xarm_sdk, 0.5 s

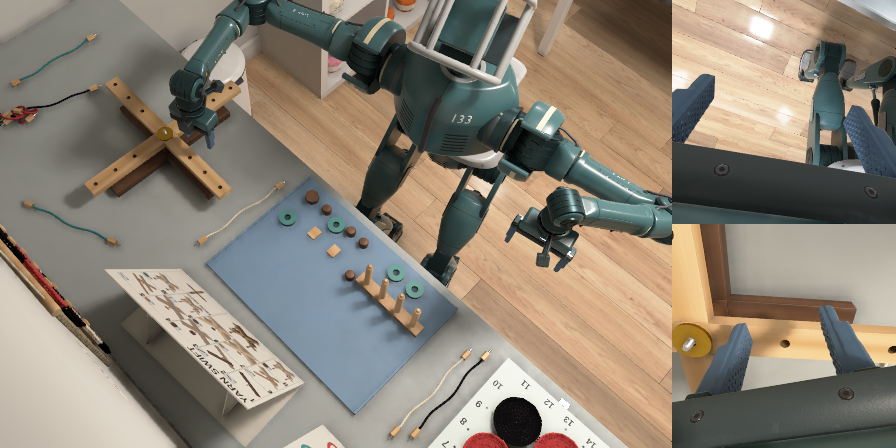R 399 -497 920, 1 -1 -100, -10 100 -1, 58. L 248 343 1030, -1 0 -100, 0 -100 0, 110. Base. Camera 1019 303 2370, -38 -23 -89, -57 82 3
right.set_servo_cartesian([399.0, -496.7, 920.0, -179.4, 0.6, -174.3])
right.set_gripper_position(448)
left.set_servo_cartesian([248.1, 342.7, 1029.8, 179.8, 0.6, 0.0])
left.set_gripper_position(850)
base.move(0.0, 0.0, 0.0)

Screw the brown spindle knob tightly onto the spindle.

right.set_servo_cartesian([369.7, -376.1, 894.8, -179.5, 0.6, -153.6])
left.set_servo_cartesian([248.2, 342.7, 1029.8, 179.8, 0.6, 0.0])
